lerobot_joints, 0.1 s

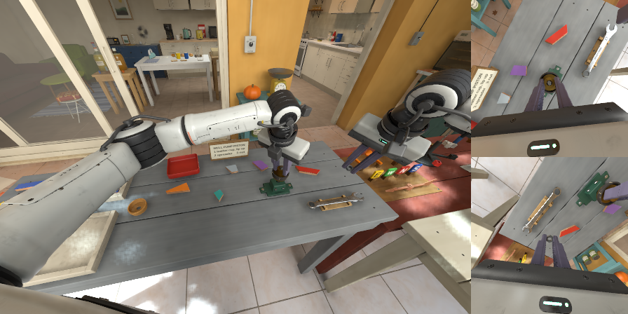R joints 91 48 -81 97 -102 88 -97, 560 -249 162, 31 -1 -95, 55 82 17, 16. L joints 81 8 -76 80 -113 86 39, 551 -49 114, 29 -16 -94, -50 -87 0, 26. Torso joints 386. Base. Head 13 42. Camera 152 19 502, 73 17 -67, 23 -97 0
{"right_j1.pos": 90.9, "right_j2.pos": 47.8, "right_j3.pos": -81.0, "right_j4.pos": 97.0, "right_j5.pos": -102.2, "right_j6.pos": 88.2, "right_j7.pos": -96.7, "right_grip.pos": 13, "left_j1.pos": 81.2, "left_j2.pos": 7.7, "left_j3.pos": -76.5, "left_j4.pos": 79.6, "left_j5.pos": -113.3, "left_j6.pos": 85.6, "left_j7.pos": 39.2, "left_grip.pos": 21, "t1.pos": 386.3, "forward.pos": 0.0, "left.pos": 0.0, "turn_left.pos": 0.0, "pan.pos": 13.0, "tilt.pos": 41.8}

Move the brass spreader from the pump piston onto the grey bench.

{"right_j1.pos": 90.9, "right_j2.pos": 47.8, "right_j3.pos": -81.0, "right_j4.pos": 97.0, "right_j5.pos": -102.3, "right_j6.pos": 88.2, "right_j7.pos": -96.6, "right_grip.pos": 8, "left_j1.pos": 81.6, "left_j2.pos": 7.7, "left_j3.pos": -76.2, "left_j4.pos": 79.5, "left_j5.pos": -113.0, "left_j6.pos": 86.0, "left_j7.pos": 39.1, "left_grip.pos": 17, "t1.pos": 386.4, "forward.pos": -0.2, "left.pos": 0.0, "turn_left.pos": 0.0, "pan.pos": 13.0, "tilt.pos": 41.8}
